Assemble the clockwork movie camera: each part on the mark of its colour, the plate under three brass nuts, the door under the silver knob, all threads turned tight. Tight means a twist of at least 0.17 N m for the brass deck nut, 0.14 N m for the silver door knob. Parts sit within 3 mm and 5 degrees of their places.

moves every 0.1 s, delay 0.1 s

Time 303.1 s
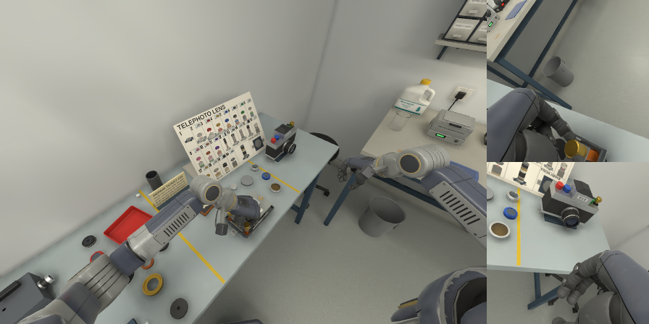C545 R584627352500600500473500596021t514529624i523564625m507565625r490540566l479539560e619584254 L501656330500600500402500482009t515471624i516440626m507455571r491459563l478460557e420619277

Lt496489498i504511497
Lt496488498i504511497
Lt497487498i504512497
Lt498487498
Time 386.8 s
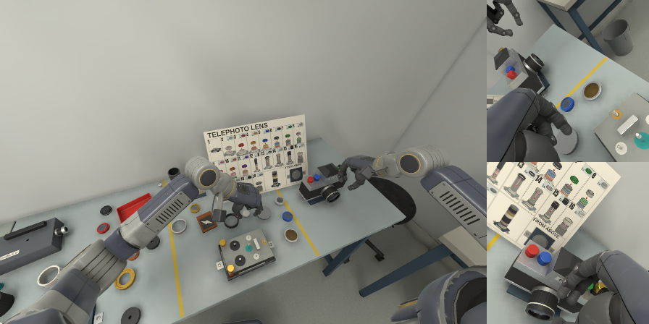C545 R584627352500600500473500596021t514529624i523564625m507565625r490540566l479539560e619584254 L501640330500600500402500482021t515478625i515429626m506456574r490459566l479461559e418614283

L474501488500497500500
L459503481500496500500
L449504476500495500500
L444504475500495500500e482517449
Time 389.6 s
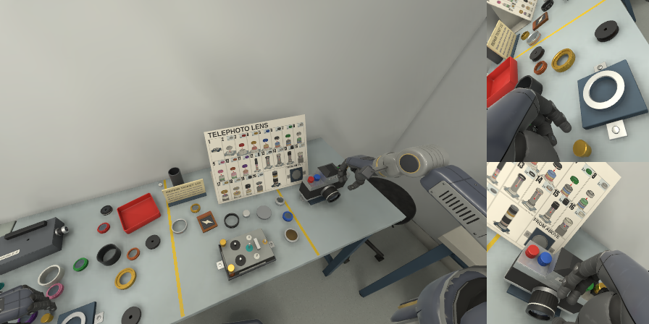C545 R584627352500600500473500596021t514529624i523564625m507565625r490540566l479539560e619584254 L361665270501600500421501438027t515482625i515425626m506456574r490459566l479461559e401619216

hold
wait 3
L501499500
hold
hold
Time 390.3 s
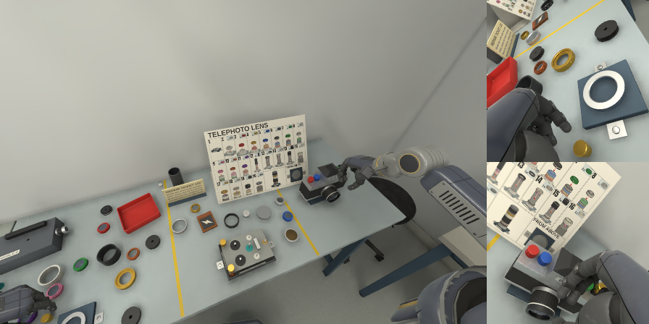C545 R584627352500600500473500596021t514529624i523564625m507565625r490540566l479539560e619584254 L361665270500600500421501438027t515482625i515425626m506456574r490459566l479461559e401620216

hold
L501510499t500493500i500507500
L502518500
L502513500t500493500i500507500
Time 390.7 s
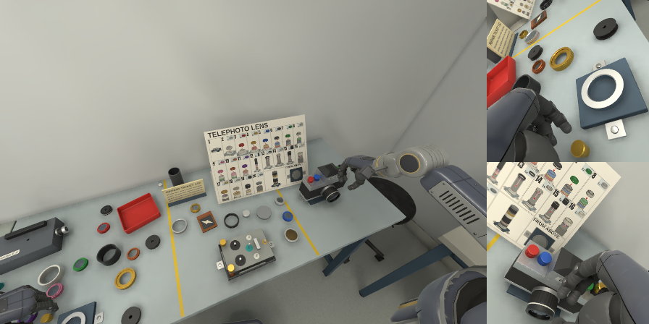C545 R584627352500600500473500596021t514529624i523564625m507565625r490540566l479539560e619584254 L362669270501600500421501438020t515477625i515429626m506456574r490459566l479461559e402620217

Lt500495500i500507500
L501500499t500495500i500507500
Lt500495500i500507500
L500500499t500495500i501508500
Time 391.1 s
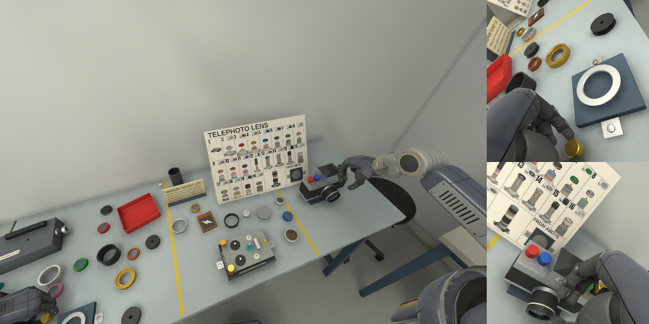C545 R584627352500600500473500596021t514529624i523564625m507565625r490540566l479539560e619584254 L362670270501600500421501438011t515472625i515436626m506456574r490459566l479461559e402621217

Lt500495500i501508500
Lt501496499i501506498
Lt501491497i501509496m500500497r500500497l500500498
Lt501490497
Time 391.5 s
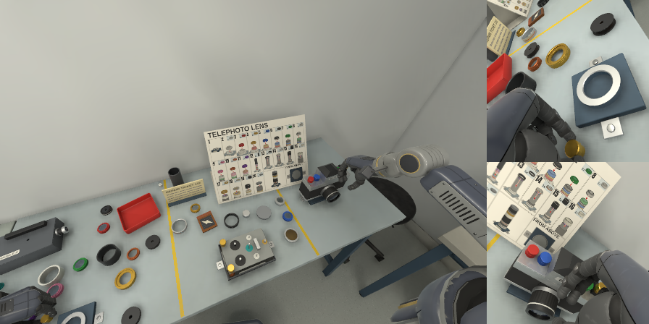C545 R584627352500600500473500596021t514529624i523564625m507565625r490540566l479539560e619584254 L362670270500600500421501438009t515471625i516440626m506456573r490459565l479461559e402621217

Lt501487497i502510497m500500497l500500497
Lt501489498m500500497r500500497
Lm500500497l501499498
Li501512497m500500497r500500497l501499498
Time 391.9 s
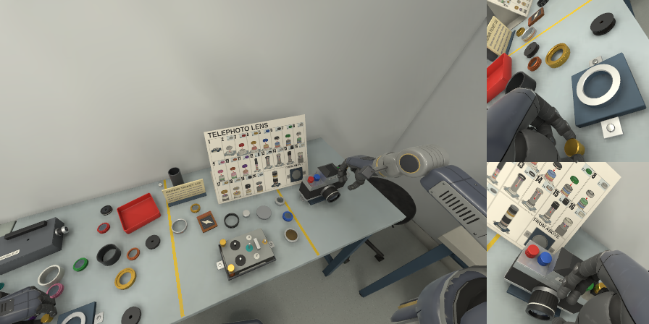C545 R584627352500600500473500596021t514529624i523564625m507565625r490540566l479539560e619584254 L362670270501600500421501438008t515470625i516439626m506456570r490459562l479461556e402621217

hold
L500499499m500500497r500500497l500500498
L500494499
L501487500t501489497m500500497r499499498l500500498
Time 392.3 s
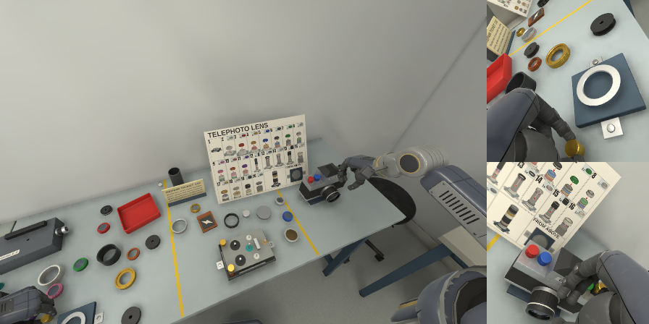C545 R584627352500600500473500596021t514529624i523564625m507565625r490540566l479539560e619584254 L362669270501600500421501438008t515471625i515440626m506456566r491459559l479460554e402621217

L505477501500501500500e498497495
L511470502500503500500e499497495
L525466506500506500500i502511497m500499499r500499499l500499499e504502498
L538465512500509500500e508506501
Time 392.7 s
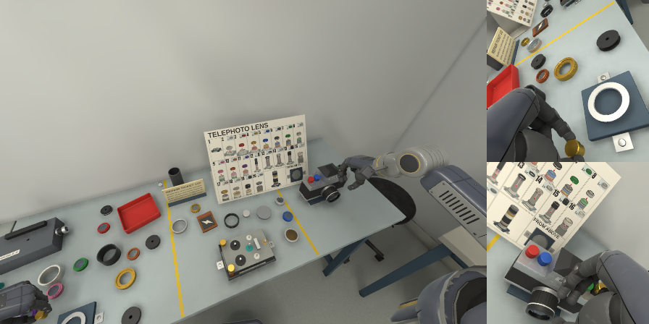C545 R584627352500600500473500596021t514529624i523564625m507565625r490540566l479539560e620584255 L368657272500600500418500442008t515471625i515440626m506455564r490459558l479459552e403620215

L546470514500511500500e510508504
L549476515500512500500e508506503
L551481516500512499500e504503500
L552484515500513499500e502501501
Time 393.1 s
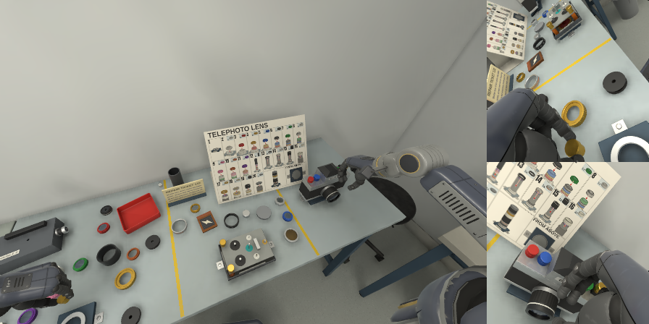C545 R584628352500600500473500596021t514529624i523564625m507565625r490540566l479539560e619584254 L389646279499600500409499458008t515470625i516440627m506455564r490458557l478459552e406623216

L553487515500513499500e502503506
L553489516500513499500e500503510
L553490517500513499500e488495507
L553491517501513499500e473483504
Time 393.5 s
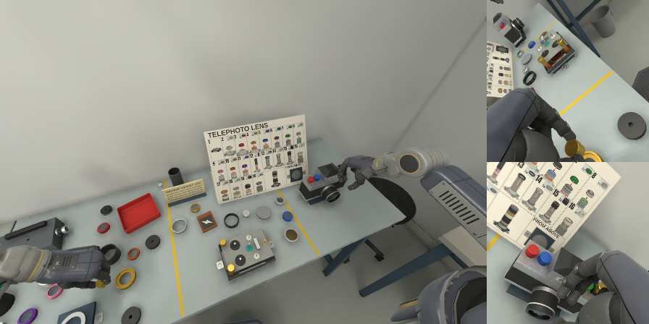C545 R584628352500600500473500596021t514529624i523564625m507565625r490540566l479539560e619584254 L413640286500600500403499477008t515470625i516440627m506455564r490458557l478459552e404623219

L552493516501513499500e464476509
L553495516500513499500e471482523
L553496516500513499500e485493537
L553496517501513500500e494499545
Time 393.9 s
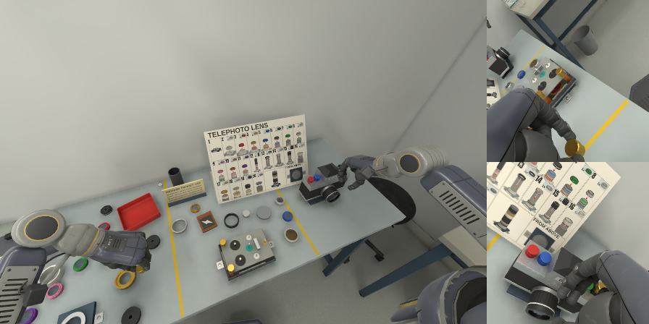C545 R584627352500600500473500596021t514529624i523564625m507565625r490540566l479539560e619584254 L437638293500600499400500497008t515470625i516440627m506455564r490458557l478459552e393616229

L554497518501513500500e498500550
L554498517501513499500e502498554
L553500517500513499500e507496555
L553501517501513499500e513494557
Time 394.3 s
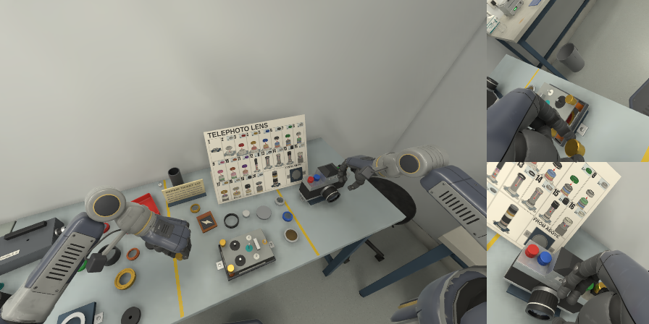C545 R584628352500600500473500596021t514529624i523564625m507565625r490540566l479539560e619584254 L461637301500600499402500518008t515470625i516440627m506455564r490458557l478459552e393615253

L553502517501513499500e519492556
L553503517501512500500e528494553
L553505518501512500500
L553507518501513499500
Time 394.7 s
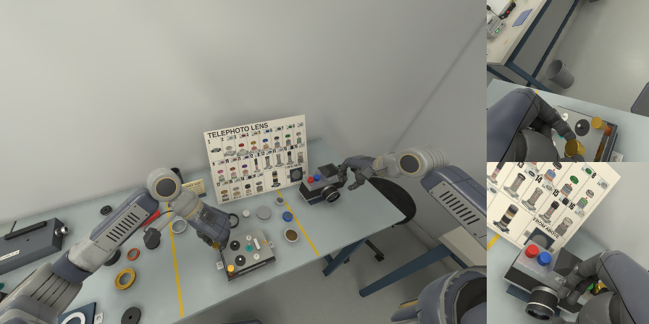C545 R584628352500600500473500596021t514529624i523564625m507565625r490540566l479539560e619584254 L485639308499600499407499537008t515470625i516440627m506455564r490458557l478459552e405611276

L552509517501513499500
L551511517501512499500
L546515516501511499500
L539518514501510499500
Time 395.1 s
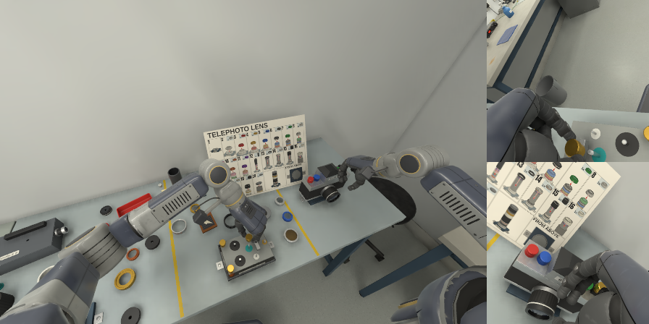C545 R584628352500600500473500596021t514529624i523564625m507565625r490540566l479539560e619584254 L507644314499600499416500554008t515470625i516440627m506455564r490458557l478459552e423606292

L526520510501507499500e528493513
L513519506501503499500
L504511503501501499500
L500503500
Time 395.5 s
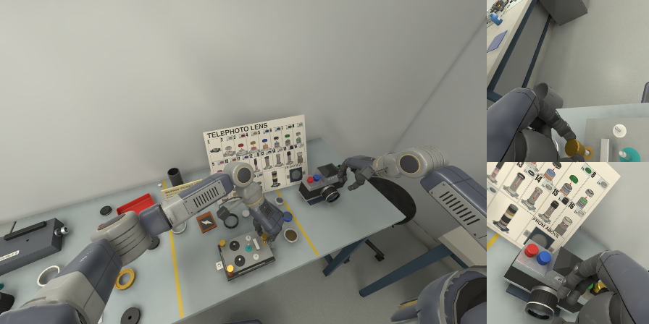C545 R584628352500600500473500596021t514529624i523564625m507565625r490540566l479539560e619584254 L515652317500600500420500560008t515470625i516440627m506455564r490458557l478459552e432605295

hold
hold
hold
hold
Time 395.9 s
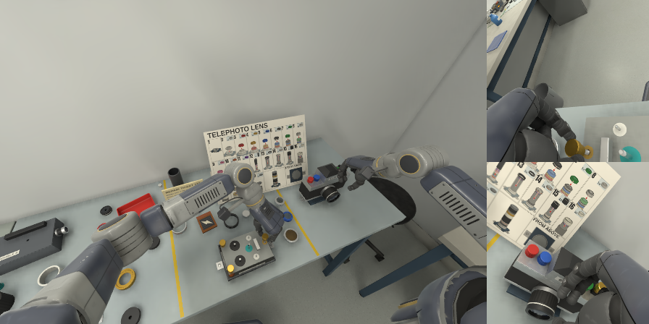C545 R584628352500600500473500596021t514529624i523564625m507565625r490540566l479539560e619584254 L515652318500600500420500560008t515470625i516440627m506455564r490458557l478459552e432605295

hold
L498499499t502489497i501511496r500499499
hold
hold
hold
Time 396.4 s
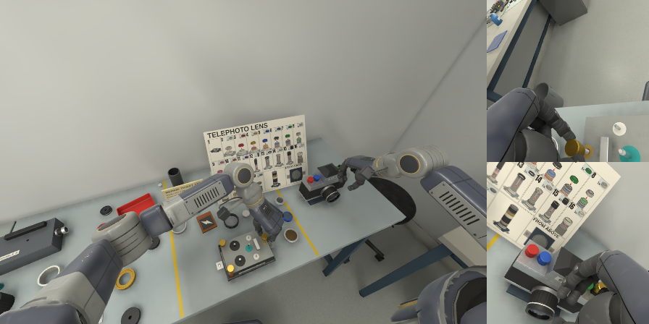C545 R584628352500600500473500596021t514529624i523564625m507565625r490540566l479539560e619584254 L515652318500600500420500560008t516470625i515440626m506455564r490457556l478459552e432605295

hold
L500501498
L500504497
L500505497
L499505498
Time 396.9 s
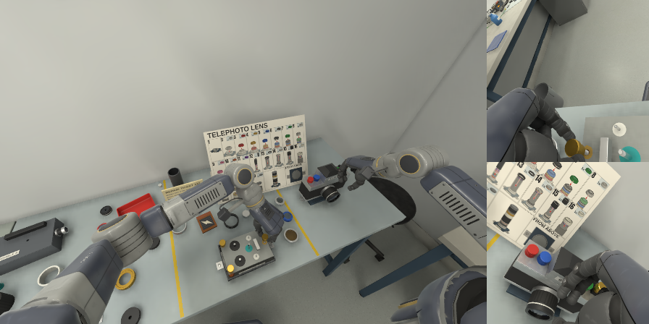C545 R584628352500600500473500596021t514529624i523564625m507565625r490540566l479539560e619584254 L515653317500600500420500560008t516470625i515440626m506455564r490457556l478459552e432606295

L499505499
L499504499
L499503499
L499502499
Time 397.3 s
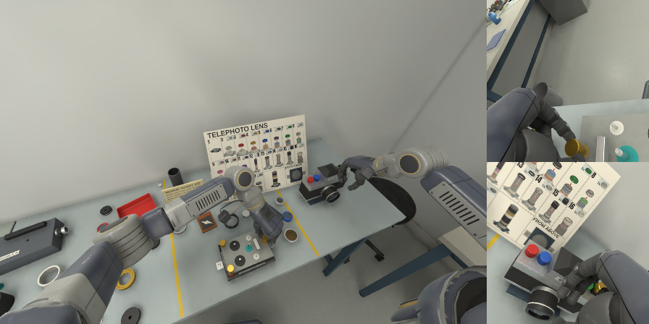C545 R584628352500600500473500596021t514529624i523564625m507565625r490540566l479539560e619584254 L515655317500600500420500560008t516470625i515440626m506455564r490457556l478459552e432606294

L499502499
L499502499
L499502498
hold
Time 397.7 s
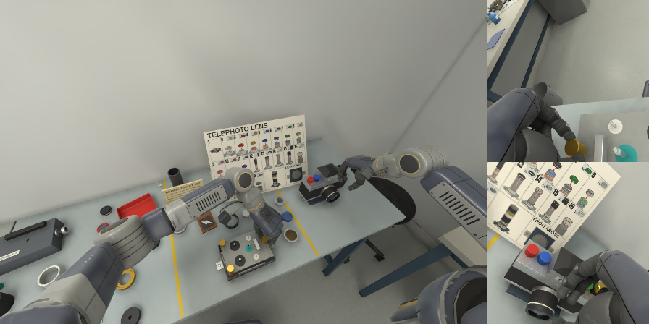C545 R584628352500600500473500596021t514529624i523564625m507565625r490540566l479539560e619584254 L515656317500600500420500560008t516470625i515440626m506455564r490457556l478459552e432607294

hold
Lt500493498i501507498m500500501r500500501
Lt500502500i500498500m500500502l500500501
Lt500505500i500495500m500500503r500501502l500501502
Lt501504500r500501502l500501503
Lm500500502r500501502
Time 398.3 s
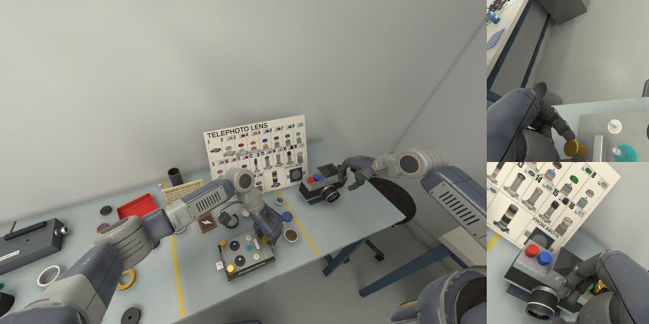C545 R584628352500600500473500596021t514529624i523564625m507565625r490540566l479539560e619584254 L515657317500600500420500560013t515474625i516437626m506455566r490458558l478459553e432607294

Lt501501500i499499500m500500502r500500502
Lt501500500r500500502l501500501
Lt501497500i500503500m500500502l501500501
Lt501492499i501508499
Lt501488498i502512498r500500501l500500501
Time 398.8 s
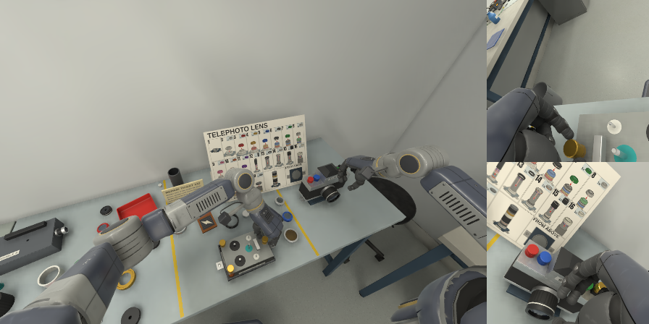C545 R584628352500600500473500596021t514529624i523564625m507565625r490540566l479539560e619584254 L515657317500600500420500560015t517474625i515435626m506455569r490458561l479460555e432607294

Lt498489498i502512498
Lt497490498
Lt497490498i502510497m500500501
Lt496490498i503510497
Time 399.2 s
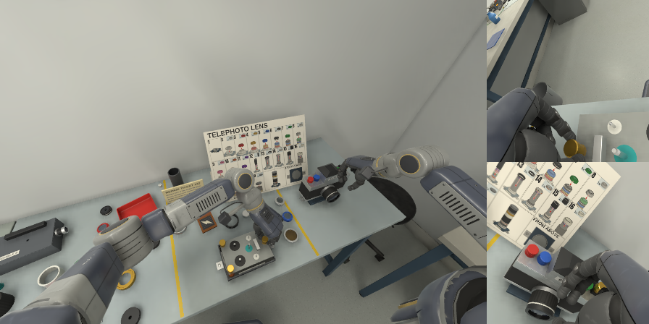C545 R584628352500600500473500596021t514529624i523564625m507565625r490540566l479539560e619584254 L515657317500600500420500560009t516471625i516440627m506455570r490458562l478460556e432607294

Lt496489498i504511497
Lt496488498i504511497r500500501
Lt496487498i503512497
Lt497486498i502512497
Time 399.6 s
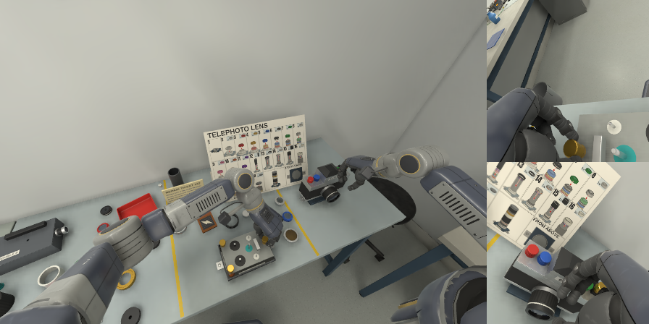C545 R584628352500600500473500596021t514529624i523564625m507565625r490540566l479539560e619584254 L515657317500600500420500560007t511470625i521441627m506455570r490458562l478460556e432607294

Li501512497
Lt496496499i503502499l501500501
Lt496499499i504499499
Lt495501500i504497500
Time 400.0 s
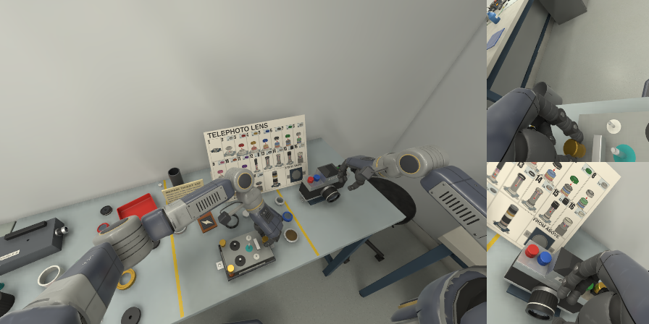C545 R584628352500600500473500596021t514529624i523564625m507565625r490540566l479539560e619584254 L515657317500600500420500560003t504467625i527445626m506455570r490458563l479460557e433607294

Lt498502500i502496500
Lt505505500i496494500
Lt512507500i489493500
Lt515506500i487494500
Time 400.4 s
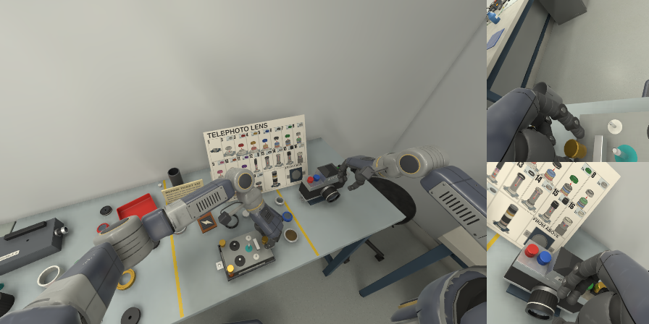C545 R584628352500600500473500596021t514529624i523564625m507565625r490540566l479539560e619584254 L515657317500600500420500560007t502469625i528440626m506455571r490458563l479460557e432607294

Lt511502500i491499500
Lt505495499i496505499
Lt501490498i500511498
Lt500488498i501512498
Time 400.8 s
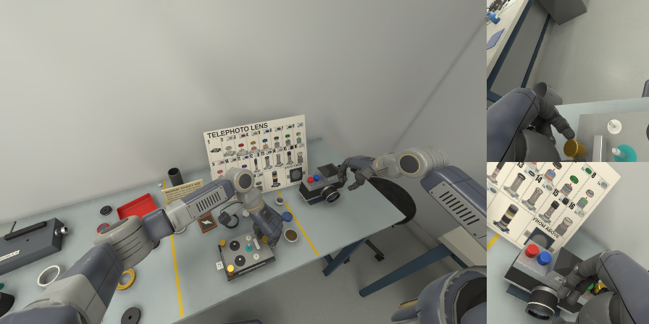C545 R584628352500600500473500596021t514529624i523564625m507565625r490540566l479539560e619584254 L515657317500600500420500560011t517472625i516438626m506455570r490458563l479460557e432607294

Lt498490498
Lt497490498i502510498
Lt497490498i503510497
Lt496489498i504510497
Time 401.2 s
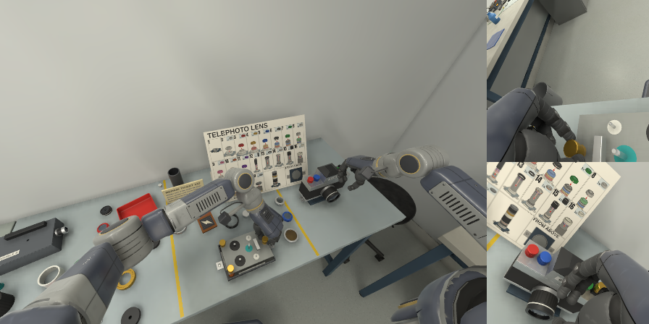C545 R584628352500600500473500596021t514529624i523564625m507565625r490540566l479539560e619584254 L515657317500600500420500560008t515471625i516440627m506455571r490458563l479460557e432607294

Lt495488498i504511497
Lt496487498i504511497
Lt496486498i503512497
Li502512497
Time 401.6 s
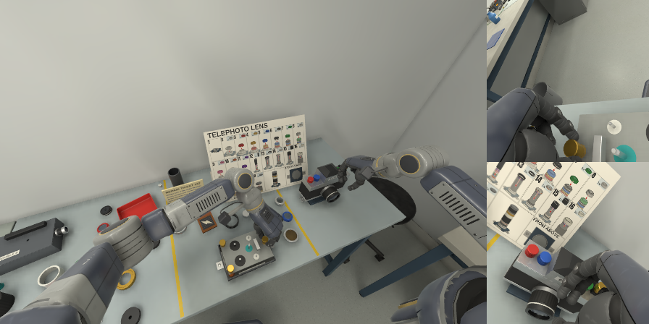C545 R584628352500600500473500596021t514529624i523564625m507565625r490540566l479539560e619584254 L515657317500600500420500560006t510469626i522442627m506455571r490458563l479460557e432607294

Lt500487498
L500500499t496498499i503501499
Lt494500499i504498500
Lt496501499i504496500
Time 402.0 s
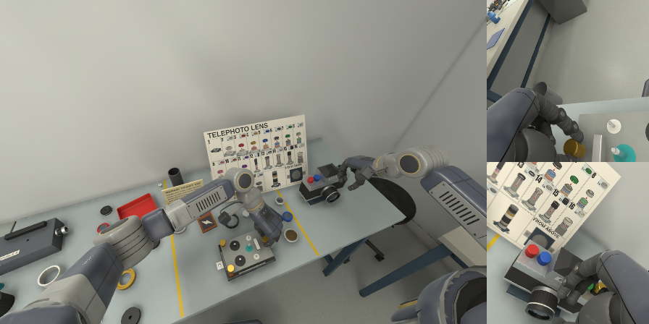C545 R584628352500600500473500596021t514529624i523564625m507565625r490540566l479539560e619584254 L515657317500600500420500560003t505467625i526445626m506455571r490458563l479460557e432607294

Lt502504500i499494500
Lt509507500i492493500
Lt514507500i487494500
Lt513503500i489497500
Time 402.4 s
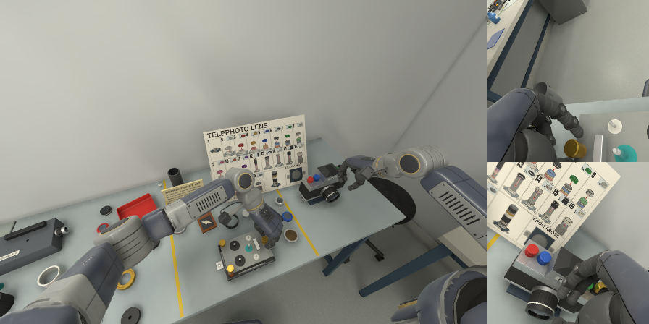C545 R584628352500600500473500596021t514529624i523564625m507565625r490540566l479539560e619584254 L515657317500600500420500560009t505470625i526439626m506455571r490458563l479460557e432607294

Lt508498499i494502499
Lt503492499i499508499
Lt501488498i501512498
Lt498490498i501511498
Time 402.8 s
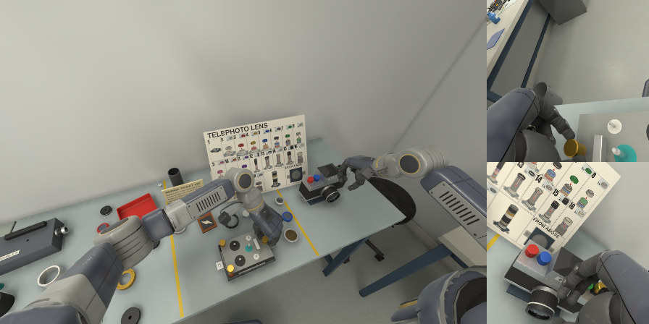C545 R584628352500600500473500596021t514529624i523564625m507565625r490540566l479539560e619584254 L515657317500600500420500560010t517471624i516438626m506455571r490458563l479460557e432607294

Lt497491498
Lt497490498i502510497
Lt496490498i503511497
Lt495489498i504511497
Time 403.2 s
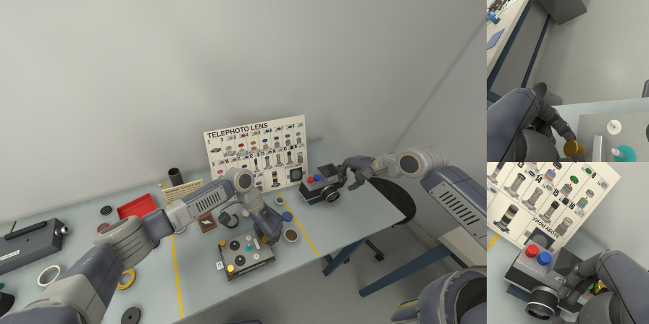C545 R584628352500600500473500596021t514529624i523564625m507565625r490540566l479539560e619584254 L515657317500600500420500560008t515470625i517440626m506455571r490458563l479460557e432607294

Lt495488498i504511497
Lt496487498i504512497
Lt497486498i503512497
Li501512497
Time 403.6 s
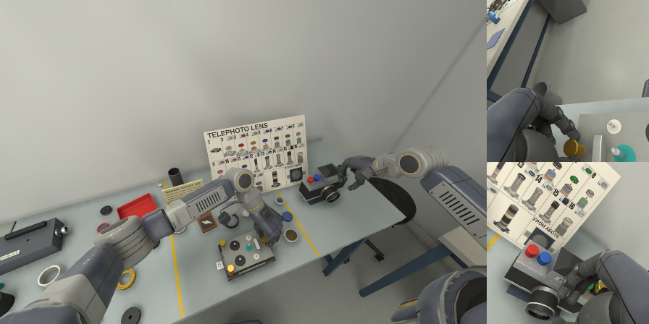C545 R584628352500600500473500596021t514529624i523564625m507565625r490540566l479539560e619584254 L515657317500600500420500560005t508469626i524443627m506455571r490458563l479460557e432607294

Lt495496499i503502499
Lt495499499i504499499
Lt495501500i504497500
Lt499503500i500496500
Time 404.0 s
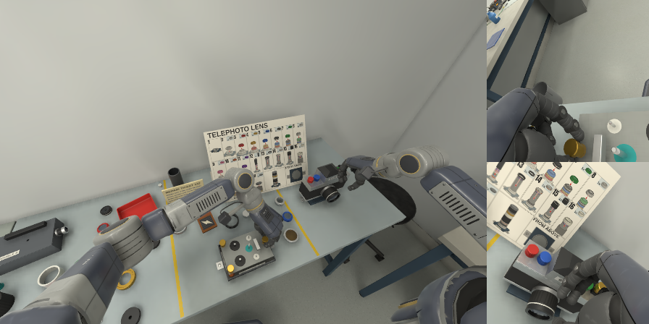C545 R584628352500600500473500596021t514529624i523564625m507565625r490540566l479539560e619584254 L515657317500600500420500560003t501467625i529443626m506455571r490458563l479460557e432607294

Lt506506500i494493500
Lt512507500i488493500
Lt515506499i488495500
Lt510501499i492500500
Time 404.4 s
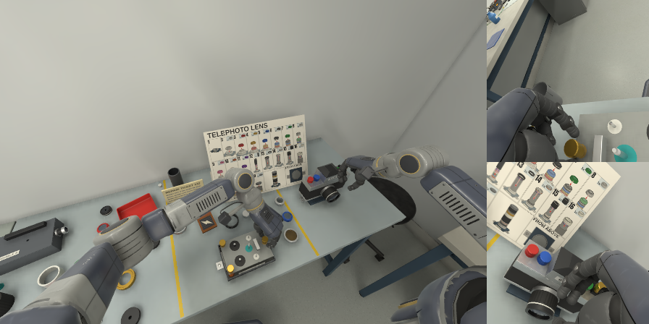C545 R584628352500600500473500596021t514529624i523564625m507565625r490540566l479539560e619584254 L515657317500600500420500560014t512474625i518435626m506455571r490458563l479460557e432607294

Lt505494499i497507499
Lt501489498i501512498
Lt500488498i501512498
Lt498490499i502510498
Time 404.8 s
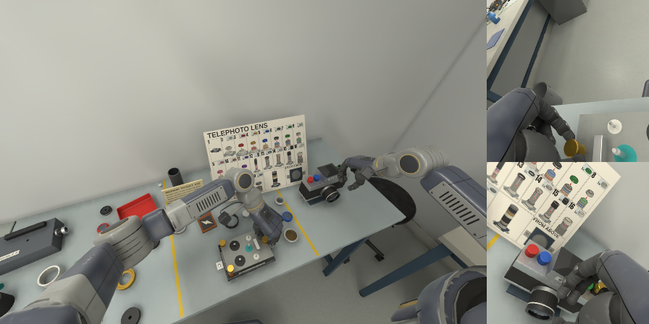C545 R584628352500600500473500596021t514529624i523564625m507565625r490540566l479539560e619584254 L515657317500600500420500560008t517470624i515440626m506455571r490458563l479460557e432607294

Lt497490498i502510497
Lt496490498i503510497
Lt496489498i504511497
Lt495488498i504511497
Lt496487498i504512497
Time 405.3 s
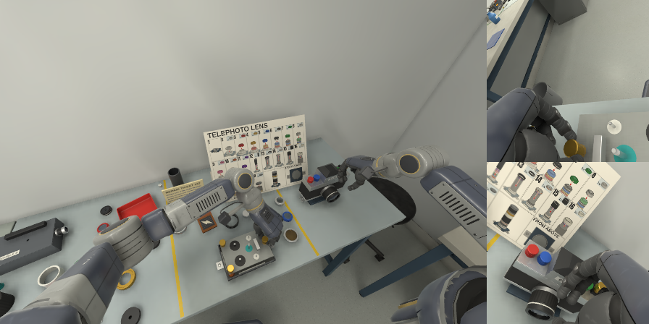C545 R584628352500600500473500596021t514529624i523564625m507565625r490540566l479539560e619584254 L515657317500600500420500560008t513470625i519440627m506455571r490458563l479460557e432607294

Lt497487498i503512497
Lt498486498i501512497
hold
Lt495498499i503500499
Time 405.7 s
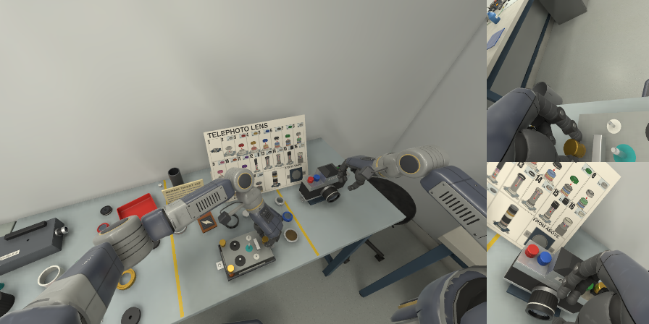C545 R584628352500600500473500596021t514529624i523564625m507565625r490540566l479539560e619584254 L515657317500600500420500560004t507468626i525444626m506455571r490458563l479460557e432607294

Lt494501499i505498499
Lt497502500i504497500
Lt503505500i498494501
Lt510507500i490493500
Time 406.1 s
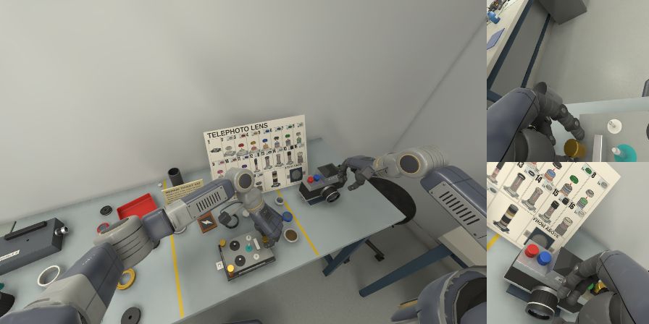C545 R584628352500600500473500596021t514529624i523564625m507565625r490540566l479539560e619584254 L515657317500600500420500560005t501468625i530442626m506455571r490458563l479460557e432607294

Lt514506500i486494500
Lt512503500i490498500
Lt507497499i495504499
Lt503491498i500510498
